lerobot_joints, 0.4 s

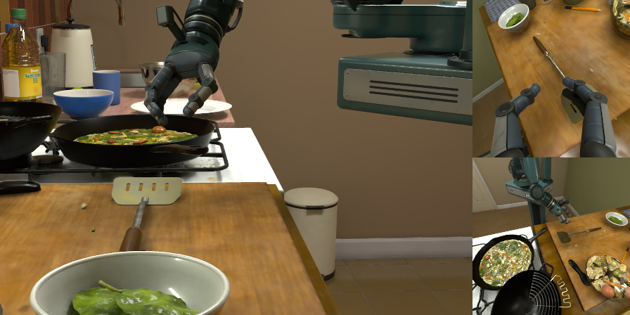R joints -43 -12 29 134 104 44 -53, 222 455 1070, -34 68 -64, 94 28 -20, 31, tips 0 -23 122, 10 23 123, -10 22 123. Torso joints 818. Camera -444 1058 1212, 66 -72 -22, -73 -68 1
{"j1.pos": -43.3, "j2.pos": -12.1, "j3.pos": 29.2, "j4.pos": 133.7, "j5.pos": 103.7, "j6.pos": 43.7, "j7.pos": -52.9, "grip.pos": 30, "thumb_x.pos": 0.0, "thumb_y.pos": -23.3, "thumb_z.pos": 122.4, "index_x.pos": 9.7, "index_y.pos": 22.7, "index_z.pos": 123.1, "middle_x.pos": -9.7, "middle_y.pos": 22.3, "middle_z.pos": 123.0, "t1.pos": 817.9}

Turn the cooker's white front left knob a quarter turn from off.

{"j1.pos": -28.8, "j2.pos": -7.0, "j3.pos": 24.6, "j4.pos": 142.9, "j5.pos": 93.3, "j6.pos": 48.9, "j7.pos": -32.0, "grip.pos": 30, "thumb_x.pos": 0.0, "thumb_y.pos": -23.5, "thumb_z.pos": 122.4, "index_x.pos": 9.7, "index_y.pos": 22.4, "index_z.pos": 123.1, "middle_x.pos": -9.7, "middle_y.pos": 23.2, "middle_z.pos": 123.0, "t1.pos": 817.9}
